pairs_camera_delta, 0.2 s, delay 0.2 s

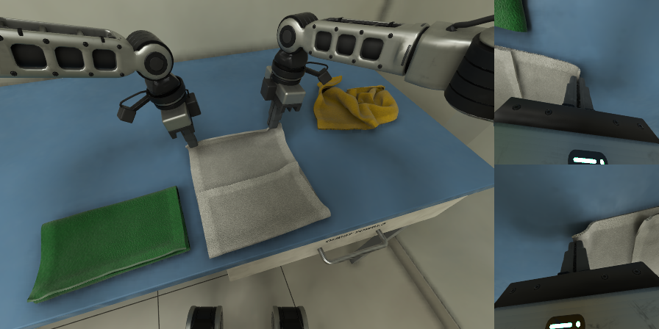R 65 -108 568, -14 64 76, 30 76 -58, 2. L -131 -57 529, 13 57 81, -30 -76 58, 3. Base. Head 0 52. Camera 1228, 0 -62 -79

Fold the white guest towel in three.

R: position x=+10 y=-7 z=-52 rotation rx=+3.0 ry=-2.2 rz=+1.7 grip=-2 | L: position x=+8 y=-8 z=-52 rotation rx=+4.4 ry=+0.5 rz=-0.4 grip=-3 | base forward=+0 left=+0 turn_left=+0.0
